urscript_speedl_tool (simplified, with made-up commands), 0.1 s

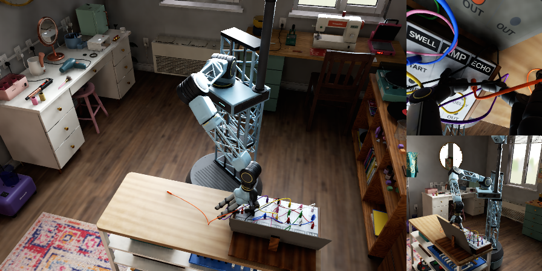R 195 1349 1027, -7 100 -4, -99 -8 -15, 23, tips 0 -23 158, 30 125 157, 0 23 160, -30 125 157. Base. Camera 1410, 0 63 77, 100 0 0

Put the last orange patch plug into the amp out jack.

speedl(in_tool([-0.013, -0.007, -0.050, 0.00, 0.00, 0.00]), a=5)
rq_move(218)
set_thumb([0.000, 0.000, 0.000])
set_index([0.000, 0.000, 0.000])
set_middle([0.000, 0.000, 0.000])
set_ring([0.000, 0.000, 0.000])
set_base([0.000, 0.000, 0.00])
